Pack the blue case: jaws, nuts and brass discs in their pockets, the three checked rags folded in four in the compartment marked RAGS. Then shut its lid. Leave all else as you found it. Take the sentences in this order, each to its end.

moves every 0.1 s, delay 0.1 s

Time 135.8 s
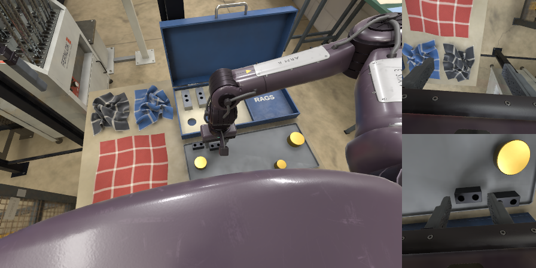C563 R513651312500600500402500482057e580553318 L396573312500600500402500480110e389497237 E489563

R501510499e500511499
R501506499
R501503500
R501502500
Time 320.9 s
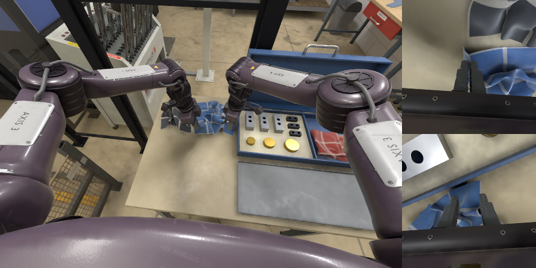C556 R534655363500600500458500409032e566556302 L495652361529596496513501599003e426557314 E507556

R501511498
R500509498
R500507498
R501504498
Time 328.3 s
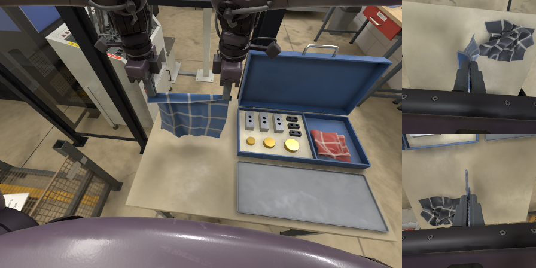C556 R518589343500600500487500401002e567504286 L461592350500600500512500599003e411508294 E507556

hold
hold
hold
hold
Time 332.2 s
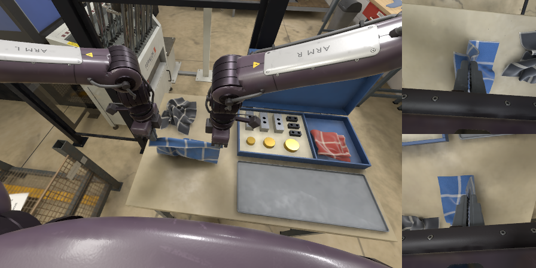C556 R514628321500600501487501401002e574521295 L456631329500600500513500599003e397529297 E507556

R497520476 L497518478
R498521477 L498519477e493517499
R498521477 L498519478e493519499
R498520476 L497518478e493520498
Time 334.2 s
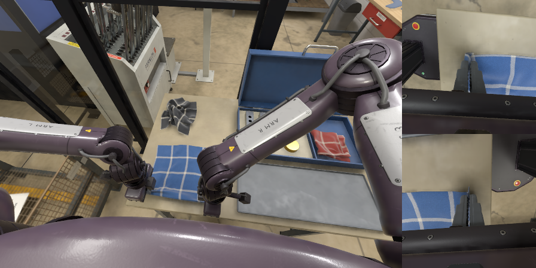C556 R508658282500600500487500401002e562542303 L451658292500600500512500599003e386554289 E507556

hold
hold
L500499500
hold
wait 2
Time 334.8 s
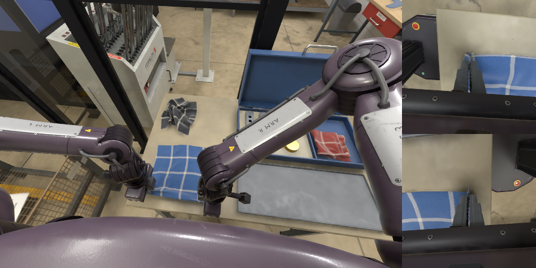C556 R508658282500600500487500401002e562542303 L451657292500600500513500599003e386554289 E507556

R502498501 L501498500
R502495504 L501496502499500500500
R502492506499499500500 L501494504
R502490508498499500500 L501493506499500500500
R502487511498500500500 L501491508
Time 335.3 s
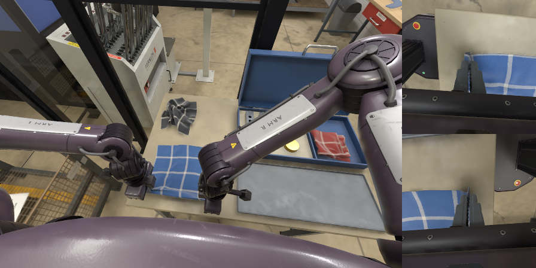C556 R509655284500600499488499401002e565539302 L451656294500600499513501599003e386553289 E507556

R502485513 L501489509498500501500
R503484514498500500500 L501488510
R503483515 L501488511498500500500
R502483515498500500500 L501489510498500500500
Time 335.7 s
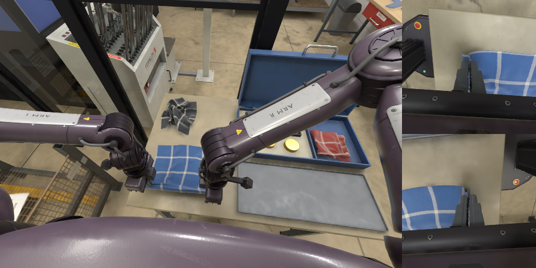C556 R510649291500600497488497401002e569534300 L451651299500600497513503599003e386550290 E507556

R502483514498500500500 L501488510498500500500
R503483514498500500500 L501488510498500500500
R504483515498500500500 L501489510498500501500
R503485516498500500500 L501491511498499501500
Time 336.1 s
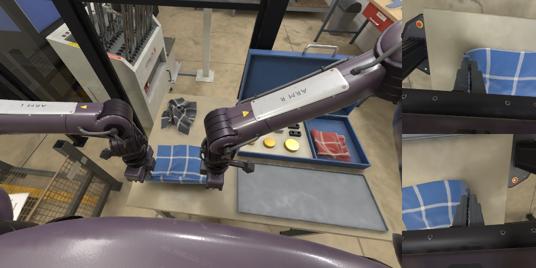C556 R510641298500600494488494401002e573530299 L452646304500600493512507599003e387548291 E507556

R503487517498500500500e502492497 L501493512498500500500
R504491518496500501500e501493497 L501496513497500500500
R504496519495500501500e499499500 L501498514495500501500e511495512
R504503519493500501500 L501501513493500501500
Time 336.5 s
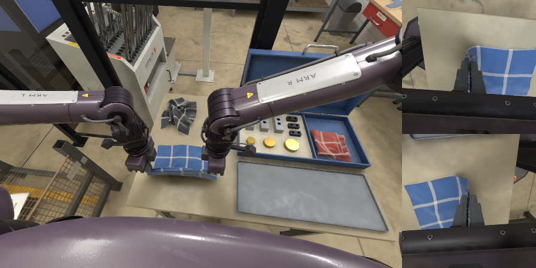C556 R511636306498599489488489401002e573527298 L452643310500599489512511599003e390546294 E507556

R504510517492500500500 L501504512492500501500
R504514516492500500500 L500507511492500501500
R503515514493500500500 L500509510493500501500e517499515
R503516513494500501500 L500510508493500501500e520496516
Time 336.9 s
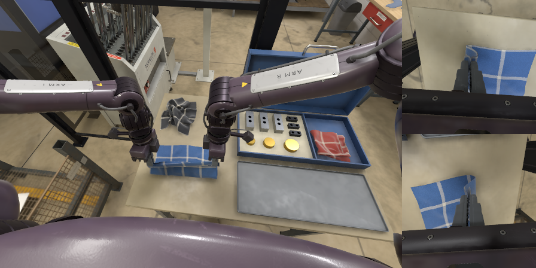C556 R512641314497597477488477404002e569533300 L453646315500597477512523597003e396546299 E507556

R504516513493500501500 L500510509493501501500e520498516
R504516514493500500500 L500510509493501501500
R504516514493500500500 L500511509493500501500
R504516513493500500500 L499511509493500501500
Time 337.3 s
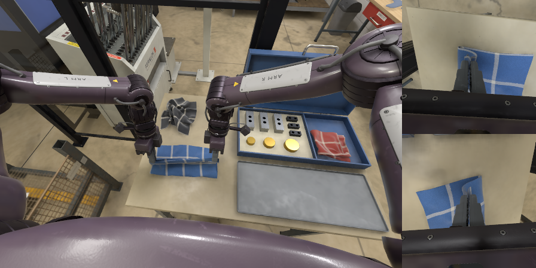C556 R512648320496594466489466407002e562539302 L453650320499594466512533593003e404547305 E507556

R504516513494500500500e478526503 L499510509493500501500
R504514512494500500500e477529502 L499509508494500501500
R504513510494500500500e474527501 L499509506495500502500
R504511507496500500500e476520500 L499507505495501502500
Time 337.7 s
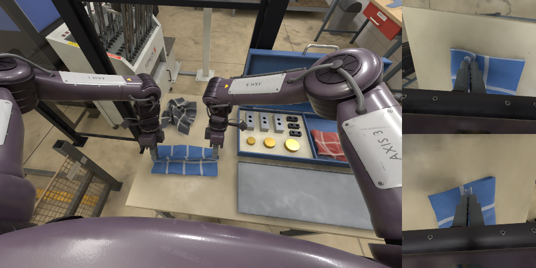C556 R513654326495590457489456411002e554549303 L453654324499590457511543590003e412550309 E507556

R503508505497499500500 L499505503496501501500
R503505504 L499504502498500501500
R503504502499500499500 L498503500499500501500
L498501499
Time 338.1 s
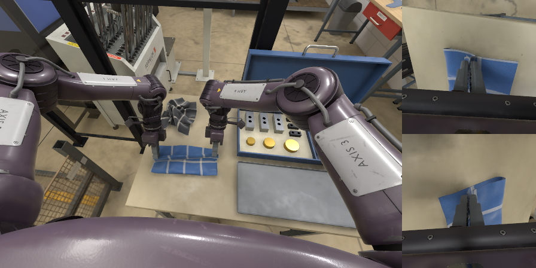C556 R513657329494588453490452413002e547554302 L453657327498588453511547587003e417552311 E507556

hold
hold
R501499498500500500500 L501499499500500500500
hold
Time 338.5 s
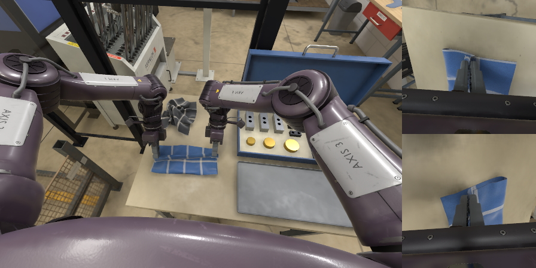C556 R513657330494588452490452413002e547555302 L454657327499588452511547587003e417552311 E507556

hold
hold
R501499498 L501499499500500500500
hold
hold
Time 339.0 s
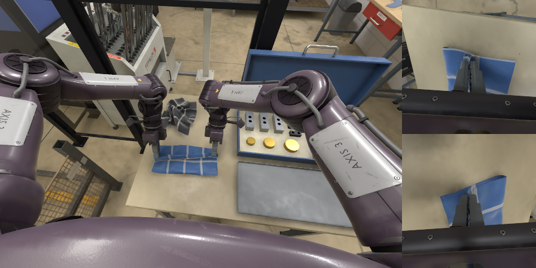C556 R513657330494588452490452413002e546554302 L454657327499588452511548587003e417552311 E507556

hold
R501499498500500500520 L500499498500500501519
hold
hold
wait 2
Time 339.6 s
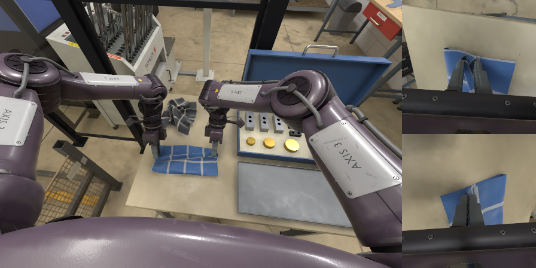C556 R513657330494588452490452413010e546555302 L454657327499588452511548587022e417552311 E507556

hold
hold
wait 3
R502499497
R502499496
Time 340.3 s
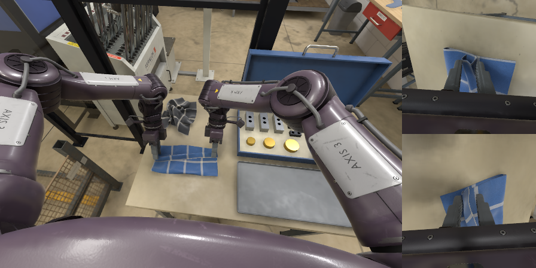C556 R513657329494587452490452413022e546554302 L454657327499588452511548587022e417552311 E507556

hold
hold
R502500498501500499500
R503501499 L498501499502501500500
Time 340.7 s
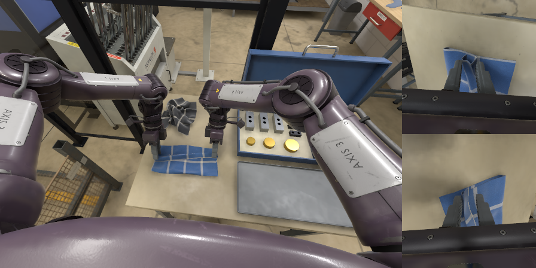C556 R513657329495588452489452413022e547554302 L454657327499588452511548587022e417552311 E507556

R504501500502500500500 L497502500503501501500
R504501501505500500500 L498502504505501501500
R504500503507500499500 L500501508508501501500
R503499505508500499500 L502501511510500501500
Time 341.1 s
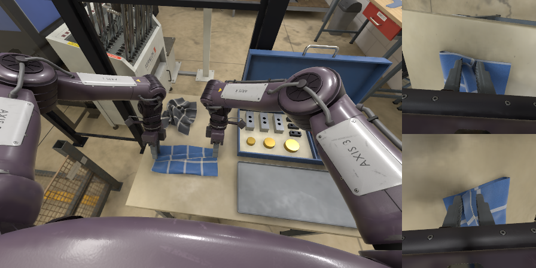C556 R514658331496591458489458410022e551553302 L453658329497591459512541591022e415551311 E507556

R502499507509500499500e512501500 L502501513512500500500
R503498508510500499500e514501500 L501499515512501500500
R503496508510500499500 L501497516511501500500
R503493508509500499500 L503495517510501500500
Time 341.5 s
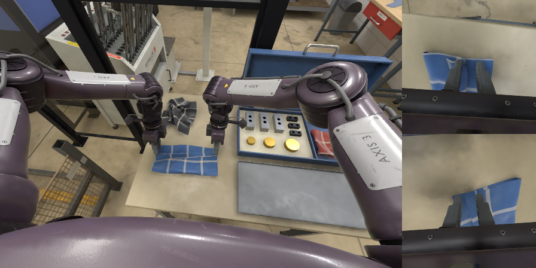C556 R515657335497596472488472405022e558551303 L453658337497597476513525596022e412549309 E507556

R504491507508500499500 L502492515508500500500
R507483506508500499500 L500484514508500499500
R512476503510500499500 L498477510509500498500
R515472499510500499500 L496472506509500499500
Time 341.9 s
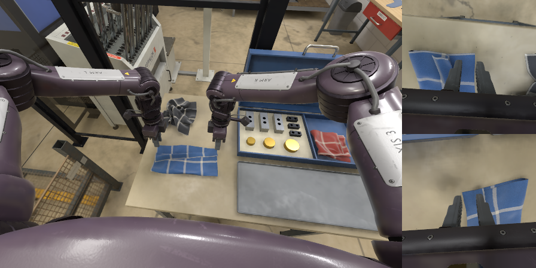C556 R518650338499599485488485402022e566544301 L453652343498599488513512598022e407546306 E507556

R516471497510500499500 L495471502508500499500
R515475497508500499500 L496476501506500499500e490488492
R512481497506500499500 L497481501504500500500e493489494
R508487498504500500500 L498486502503500500500e496492496
